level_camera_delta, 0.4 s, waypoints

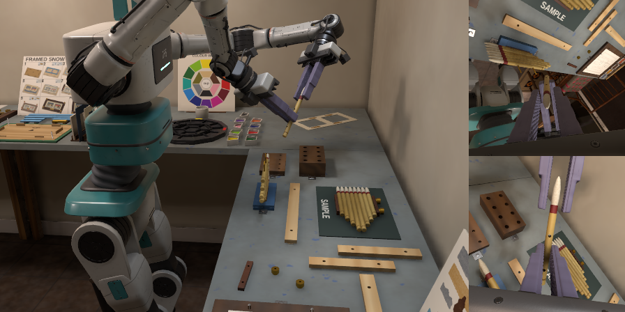R 149 387 1262, 70 67 24, 57 -33 -75, 11. L 187 338 1312, -42 67 -61, 57 -33 -75, 24. Base. Camera 628, -1 37 93, 100 3 0

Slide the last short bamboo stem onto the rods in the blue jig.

R491512490498498502489 L507484524502503496500 B500500500
